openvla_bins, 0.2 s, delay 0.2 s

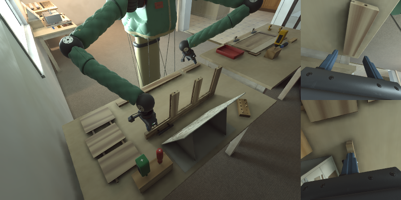R -8 162 845, 7 72 69, -59 -53 61, 0. L 375 -351 1346, 51 37 78, -57 -54 62, 71. Base. Camera 782, -7 -72 -69

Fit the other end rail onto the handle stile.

127 117 118 128 128 128 0 129 140 139 128 128 128 164 128 128 128
